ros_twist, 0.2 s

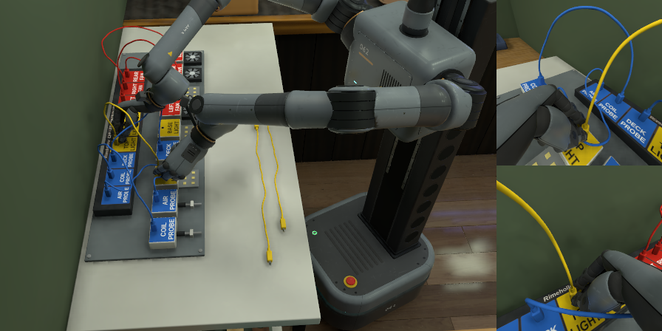R 744 -279 58, 54 27 -79, 35 -93 -8, 0, tips 16 41 123, 25 60 127, 6 41 120, -14 43 56. L 683 -114 62, 35 -53 -77, -74 -66 11, 0, tips 15 -40 123, 25 -60 127, 6 -42 121, -14 -43 56. Base. Camera 896 770 1040, -31 -60 -74, -89 46 0

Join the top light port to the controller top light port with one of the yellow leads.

right_twist: {linear: {x: 0.005, y: -0.006, z: 0.000}, angular: {x: 0.00, y: -0.01, z: 0.54}}
right_gripper: {position: 0.000}
right_thumb: {thumb_x: 0.000, thumb_y: 0.000, thumb_z: 0.000}
right_index: {index_x: 0.000, index_y: 0.000, index_z: 0.000}
right_middle: {middle_x: 0.000, middle_y: 0.000, middle_z: 0.000}
right_ring: {ring_x: 0.000, ring_y: 0.000, ring_z: 0.000}
left_twist: {linear: {x: 0.000, y: 0.000, z: 0.000}, angular: {x: 0.00, y: 0.00, z: 0.00}}
left_gripper: {position: 0.000}
left_thumb: {thumb_x: 0.000, thumb_y: 0.000, thumb_z: 0.000}
left_index: {index_x: 0.000, index_y: 0.000, index_z: 0.000}
left_middle: {middle_x: 0.000, middle_y: 0.000, middle_z: 0.000}
left_ring: {ring_x: 0.000, ring_y: 0.000, ring_z: 0.000}
cmd_vel: {linear: {x: 0.000, y: 0.000}, angular: {z: 0.00}}
